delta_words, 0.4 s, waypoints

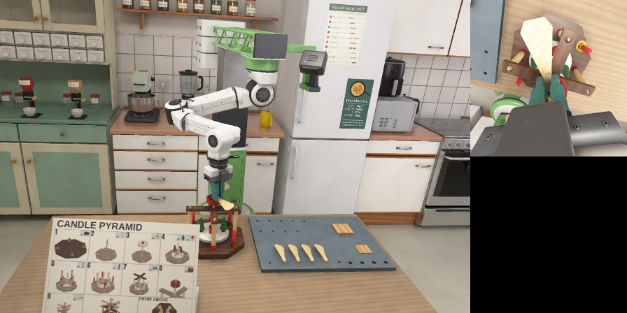R -27 627 1200, 1 100 -2, -81 0 -58, 11. Base. Camera 834, 2 36 93, 100 -6 0

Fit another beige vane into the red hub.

R right 0 tipaway 0 open 15 B500500500
